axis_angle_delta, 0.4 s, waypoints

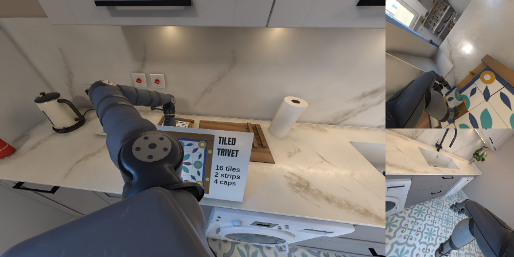R 425 -438 278, 0 0 -100, 100 0 0, 96, tips 15 -12 123, 21 106 124, 4 106 125, -13 107 122, -28 104 102. L 179 594 34, 20 -7 -98, 59 80 7, 31, tips 15 -15 124, 15 -77 125, 6 -45 63, -10 -43 56, -22 -42 51. Base. Head 66 43. Camera 85 76 599, 30 67 -68, 91 -41 0

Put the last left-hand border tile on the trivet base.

right position: 0.0 0.0 0.0
left position: 0.7 0.8 0.6; rotation: 0.79 -0.61 -0.01 7.0; gripper: 3.5; thumb: 0.0 0.3 0.0; index: 0.0 -0.3 0.0; middle: 0.0 0.2 0.8; ring: 0.0 0.2 0.5; little: 0.0 0.2 0.5
